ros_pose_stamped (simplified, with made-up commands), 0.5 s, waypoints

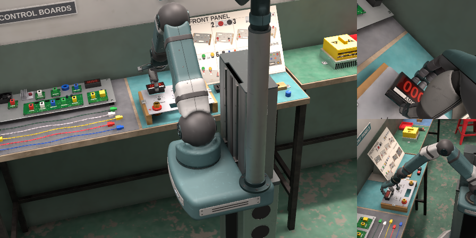R 83 -604 82, 0 0 -100, 2 -100 0, 36, tips 15 21 124, 21 72 125, 4 72 125. Base. Camera 344 1175 1117, -16 -81 -56, -97 23 -6
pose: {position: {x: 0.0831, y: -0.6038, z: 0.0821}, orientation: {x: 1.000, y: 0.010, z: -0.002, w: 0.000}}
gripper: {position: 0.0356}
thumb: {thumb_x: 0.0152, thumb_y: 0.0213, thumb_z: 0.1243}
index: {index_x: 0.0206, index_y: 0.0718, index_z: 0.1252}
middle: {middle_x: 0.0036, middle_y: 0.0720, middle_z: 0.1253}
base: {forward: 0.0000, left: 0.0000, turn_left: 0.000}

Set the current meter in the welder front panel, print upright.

pose: {position: {x: 0.0828, y: -0.6031, z: 0.0708}, orientation: {x: 1.000, y: 0.008, z: -0.001, w: 0.002}}
gripper: {position: 0.0213}
thumb: {thumb_x: 0.0168, thumb_y: 0.0413, thumb_z: 0.1199}
index: {index_x: 0.0201, index_y: 0.0591, index_z: 0.1223}
middle: {middle_x: 0.0039, middle_y: 0.0645, middle_z: 0.1232}
base: {forward: 0.0006, left: 0.0000, turn_left: 0.000}
